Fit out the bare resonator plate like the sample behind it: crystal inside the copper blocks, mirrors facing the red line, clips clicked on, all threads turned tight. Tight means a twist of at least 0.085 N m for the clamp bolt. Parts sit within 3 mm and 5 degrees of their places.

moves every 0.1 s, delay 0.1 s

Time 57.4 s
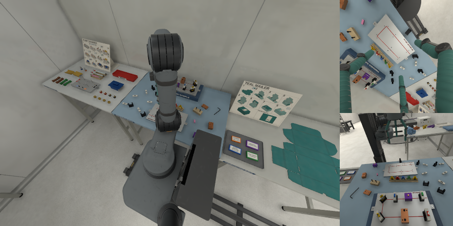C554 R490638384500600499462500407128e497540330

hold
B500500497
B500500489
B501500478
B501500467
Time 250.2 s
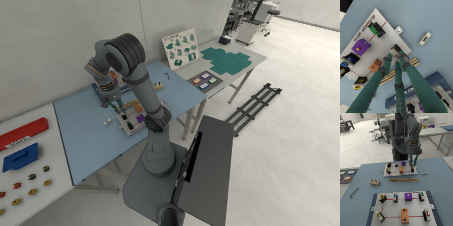C554 R422646359500600500422500437025e468543333

R500505500
R500505500
R500505500
R500505500
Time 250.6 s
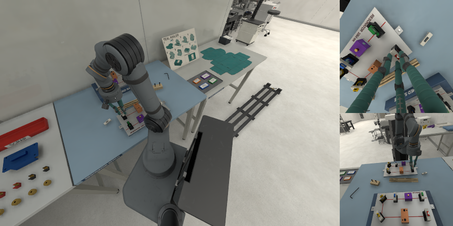C554 R422648359500600500422500437025e467543334

R500506500
R500506500
R500504500
R500500500
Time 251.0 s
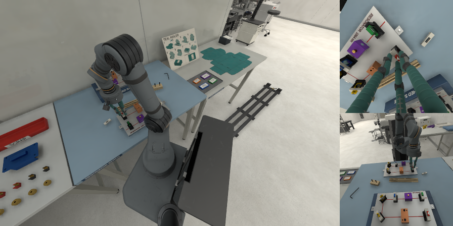C554 R422650359500600500422500437025e466543334

hold
hold
hold
hold
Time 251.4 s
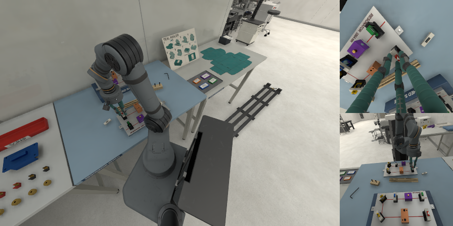C554 R422650359500600500422500437025e466543334

hold
R499502500
R499504500
R500506500
R500507500
R500509500
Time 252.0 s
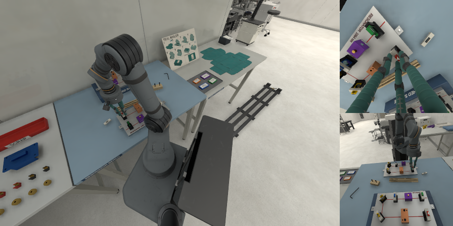C554 R422651359499600500422500437025e466543335

R499510500
R500510500
hold
R500508500
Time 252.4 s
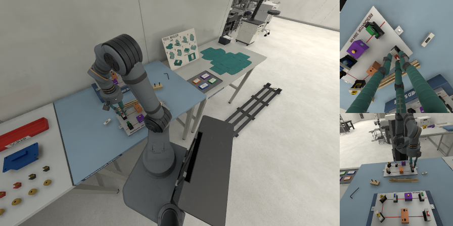C554 R422651360500600500422500437025e465544335

R500506500
R500503500
R500501500
hold
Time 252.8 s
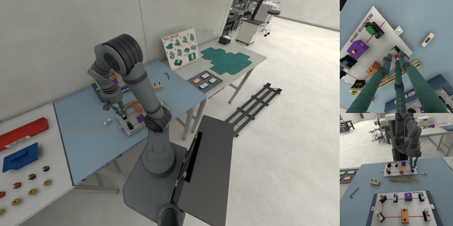C554 R422651359500600500422500437025e466543335

hold
R500501500500500500516
hold
hold
hold
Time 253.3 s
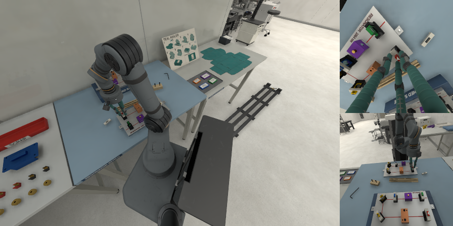C554 R422651359500600500422500437029e466543334

hold
hold
R500499500
R500493500
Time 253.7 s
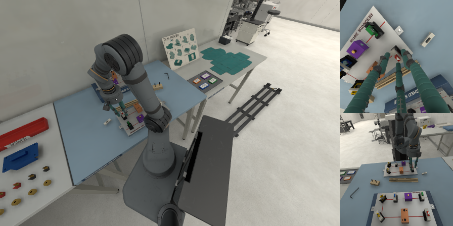C554 R422651359500600500422500437041e466544334

R499486500500501500500
R496481499500505500500
R492480497500511500500
R484486494500521499500
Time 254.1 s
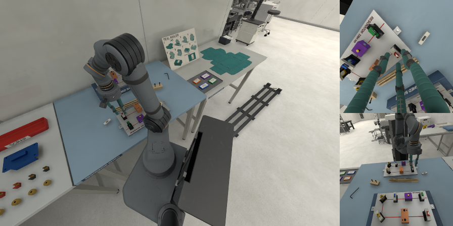C554 R421644359500600500418500442041e468543333

R476495492500532499500
R470503490499540500500
R467508488499545500500
R466513488500546500500
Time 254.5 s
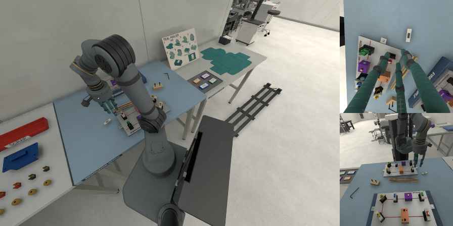C554 R410643355500600499400500490041e461543332

R468518488501545500500
R473521491501537501500
R480522493500527501500
R490518497500516501500
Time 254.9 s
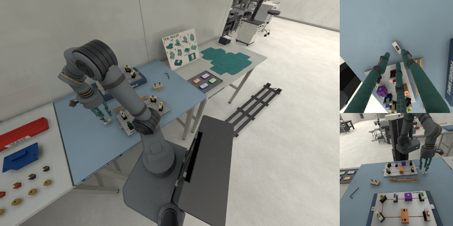C554 R397651350501600500413501550041e447546331

R496511499
R500504500500501501500
R500501500
hold
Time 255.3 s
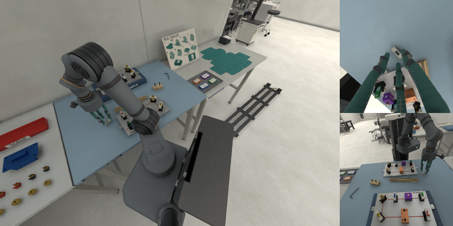C554 R395655349500600499419501558041e442548332

hold
hold
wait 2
R501505499
R501510499501501500500e499504503
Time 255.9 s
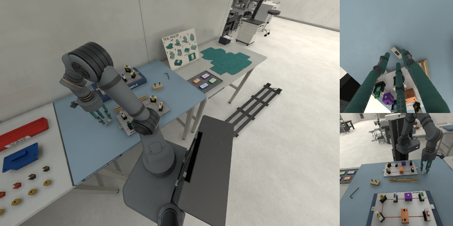C554 R395655349500600499418500558041e442548332

R500514499
R500515500
R500512500
R500508500
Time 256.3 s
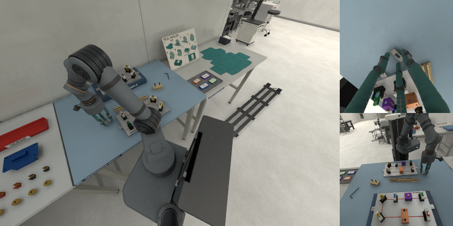C554 R395662349500600500419500559041e440550333

hold
hold
hold
R500500500500500500476
hold
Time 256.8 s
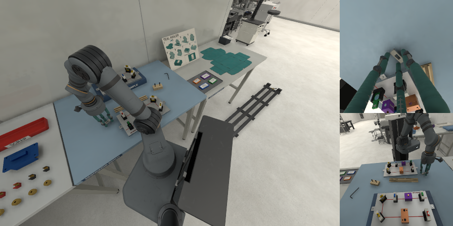C554 R396663349500600500419500559041e439551333

hold
hold
hold
hold
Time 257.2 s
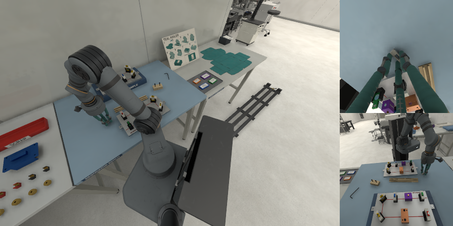C554 R396663349500600500419500559026e439551333

hold
hold
R500497500
R500491500
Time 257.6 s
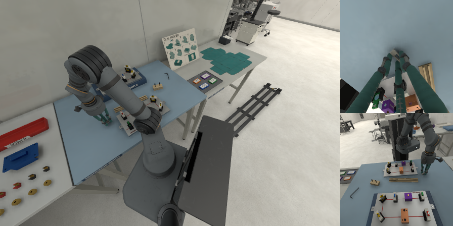C554 R396663349500600500419500559025e439551333

R505481499500496500500
R512471497500489500500
R524466495500479500500
R537467492500468499500
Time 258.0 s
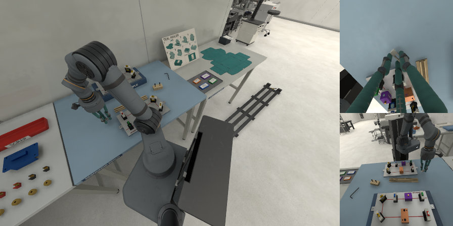C554 R399653348499600501412499548025e446547331

R545474490500460499500
R549482489499457498500
R549489489499457498500
R547494490500459498500
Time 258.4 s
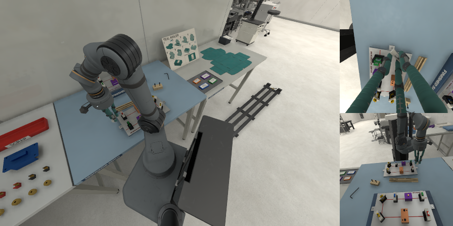C554 R419642344499600501401499490025e467541326

R541498491500464498500
R532501493499471498500
R521504496499480498500
R512505498499489499500
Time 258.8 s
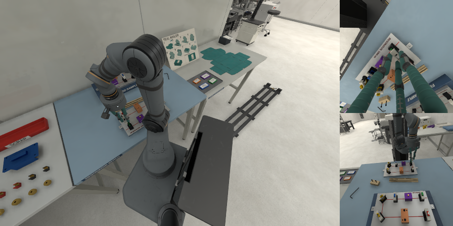C554 R435641341500600501417500444025e485540322

R505503499500495500500
R501501499
hold
hold
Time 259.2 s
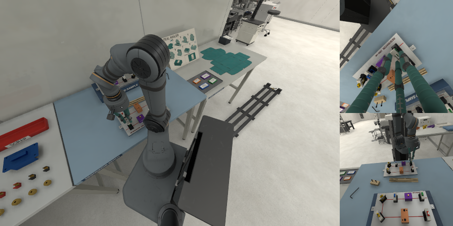C554 R437642340500600500422500438025e487540322

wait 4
R500501500500501500500
R501504500500502499500
R501505500
R500505500500501500500e499501505
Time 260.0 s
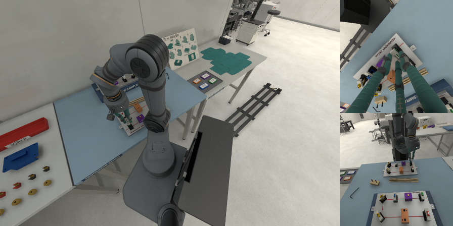C554 R437643340500600500421501439025e486540322

R500505500
R501505500
R499505500
R499505500
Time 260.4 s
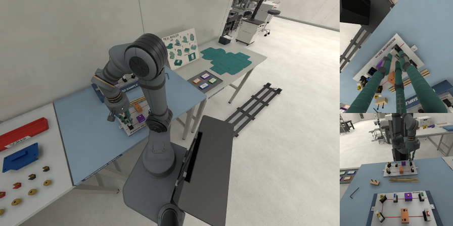C554 R437645340500600500420501440025e485540324

R500505500
R501505500
R500505500
R500505500
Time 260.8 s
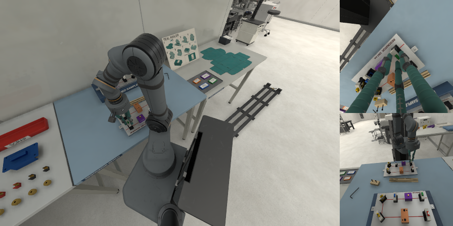C554 R437648340501600500420501440025e484540324

R500505500
R500505500
R500504500
hold
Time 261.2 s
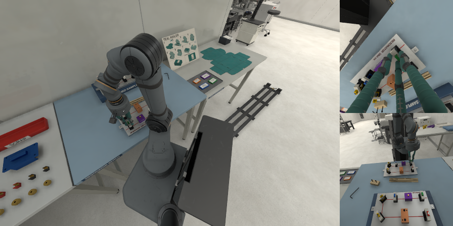C554 R437650340501600500420501440025e483540325

R500500500
hold
hold
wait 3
R500502501
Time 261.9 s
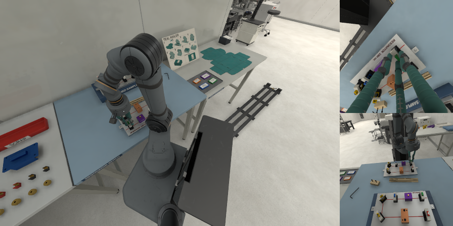C554 R437650340500600500420500440025e483540325

R500503501
R500505501
R500507501
R500508501
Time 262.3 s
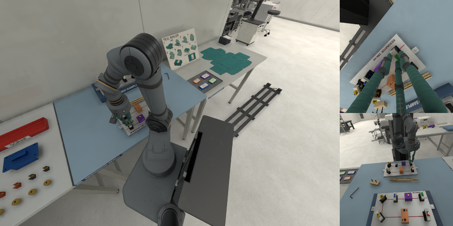C554 R437650341500600500420500440025e482540325

R500509501
hold
hold
R500507500
